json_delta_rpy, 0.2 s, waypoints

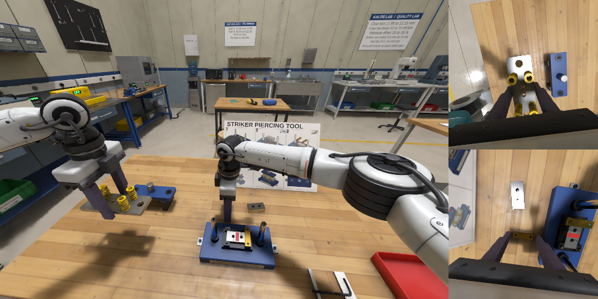R 523 34 30, 0 0 -100, -100 -2 0, 70. L 406 334 158, 0 0 -100, 100 2 0, 58. Base. Camera 161 10 500, 85 9 -51, 11 -99 0

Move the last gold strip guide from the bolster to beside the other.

{"right": {"position": {"x": -5.0, "y": -3.7, "z": 41.4}, "rotation": {"roll": 0.0, "pitch": -0.1, "yaw": 0.0}}, "left": {"position": {"x": -0.6, "y": -0.4, "z": 3.1}, "rotation": {"roll": 0.0, "pitch": -0.1, "yaw": 0.0}, "grip": 0.37}, "base": {"forward": -0.2, "left": 0.0, "turn_left": 0.0}}
